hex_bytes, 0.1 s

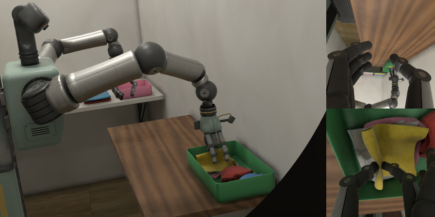R 122 624 1530, 2 100 -6, 26 -6 -96, 1, tips 0 -11 145, 23 85 142, 0 7 146, -23 84 142. L -220 496 2035, 18 82 -55, 95 0 30, 33, tips 0 27 145, 23 -24 147, 0 -25 147, -23 -24 147. Base. Camera 686, -3 27 96, 100 9 0

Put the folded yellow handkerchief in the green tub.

8018077FE83B801800EE08007C27FF80081A7F880083A7FF8008247E2800800800800800800BBC800800800800800800800800800800800800800800800
